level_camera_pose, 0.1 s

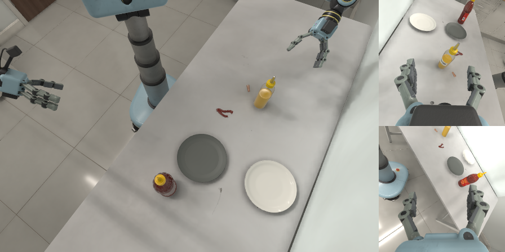R -435 555 357, 78 62 0, 38 -47 -79, 104. L 412 635 550, -51 56 -66, -86 -26 45, 104. Camera 1612, -3 92 40, 100 3 0
R391639339578562500538453421104 L603659388449556434414474545104

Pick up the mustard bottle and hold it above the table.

R393639338583556494523457413104 L599668387449546427414482549104
